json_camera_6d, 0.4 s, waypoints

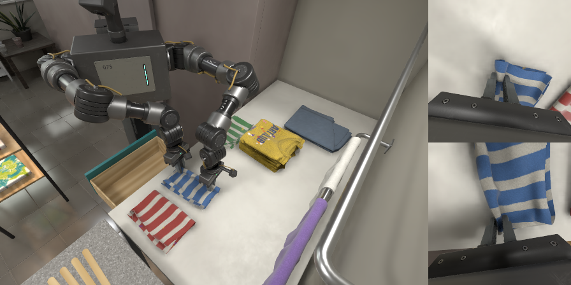R -146 118 1010, 9 75 65, -54 58 -60, 14. L -14 184 955, -5 70 71, -54 58 -61, 15. Base. Camera 1649, 4 -70 -72
{"right": {"position": [-0.146, 0.118, 1.010], "rotation": [0.833, 0.297, -0.466, -0.545, 0.585, -0.601], "gripper": 0.014}, "left": {"position": [-0.014, 0.184, 0.955], "rotation": [0.841, 0.413, -0.351, -0.540, 0.584, -0.607], "gripper": 0.015}, "base": [0.000, 0.000, 0.000]}

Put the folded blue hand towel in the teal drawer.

{"right": {"position": [-0.151, 0.123, 1.007], "rotation": [0.833, 0.299, -0.466, -0.545, 0.589, -0.596], "gripper": 0.005}, "left": {"position": [-0.016, 0.190, 0.952], "rotation": [0.842, 0.412, -0.349, -0.538, 0.590, -0.601], "gripper": 0.006}, "base": [0.000, 0.000, 0.000]}
